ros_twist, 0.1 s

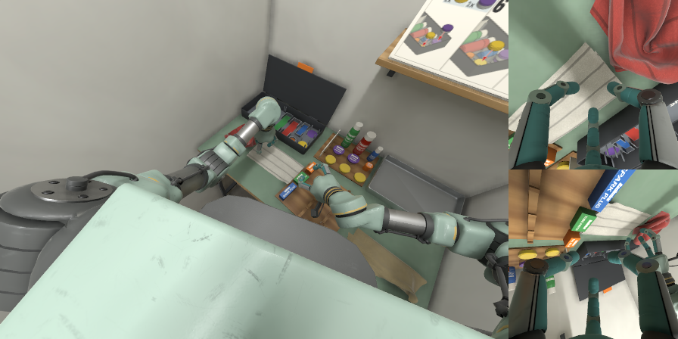R 451 -60 941, 66 37 -65, 18 76 62, 50, tips 0 -33 147, 28 17 147, -28 17 146. L 574 182 863, 10 9 -99, 49 86 13, 48, tips 0 32 147, 27 -17 147, -28 -16 147. Base. Head 22 60. Camera 88 25 1525, 46 19 -87, 38 -93 0

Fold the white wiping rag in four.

right_twist: {linear: {x: -0.012, y: -0.042, z: 0.023}, angular: {x: -0.30, y: -0.16, z: 0.54}}
right_gripper: {position: 0.049}
right_thumb: {thumb_x: 0.000, thumb_y: 0.000, thumb_z: 0.000}
right_index: {index_x: 0.000, index_y: 0.000, index_z: 0.000}
right_middle: {middle_x: 0.000, middle_y: 0.000, middle_z: 0.000}
left_twist: {linear: {x: 0.012, y: -0.010, z: 0.007}, angular: {x: -0.03, y: 0.26, z: 0.38}}
left_gripper: {position: 0.048}
left_thumb: {thumb_x: 0.000, thumb_y: 0.000, thumb_z: 0.000}
left_index: {index_x: 0.000, index_y: 0.000, index_z: 0.000}
left_middle: {middle_x: 0.000, middle_y: 0.000, middle_z: 0.000}
cmd_vel: {linear: {x: 0.000, y: 0.000}, angular: {z: 0.00}}
head: {pan: 0.00, tilt: 0.00}
